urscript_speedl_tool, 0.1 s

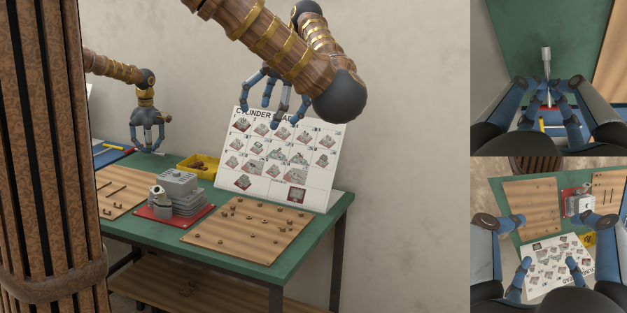R 97 446 1481, -31 95 9, -12 -13 98, 124, tips 0 -72 179, 71 0 178, 0 72 178, -71 0 179. L -344 767 2046, -1 100 1, 24 1 -97, 4, tips 0 11 175, 13 -3 176, 2 -13 176, -12 3 176. Base. Camera 807, 0 36 93, 100 0 0

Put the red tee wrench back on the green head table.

speedl(in_tool([0.000, 0.000, 0.000, 0.00, 0.00, 0.00]), a=5) # right
rq_move(94) # right
set_thumb([0.000, 0.000, 0.000]) # right
set_index([0.000, 0.000, 0.000]) # right
set_middle([0.000, 0.000, 0.000]) # right
set_ring([0.000, 0.000, 0.000]) # right
speedl(in_tool([0.000, 0.001, 0.081, 0.12, -0.08, 0.03]), a=5) # left
rq_move(255) # left
set_thumb([0.000, 0.000, 0.000]) # left
set_index([0.000, 0.000, 0.000]) # left
set_middle([0.000, 0.000, 0.000]) # left
set_ring([0.000, 0.000, 0.000]) # left
set_base([0.000, 0.000, 0.00])
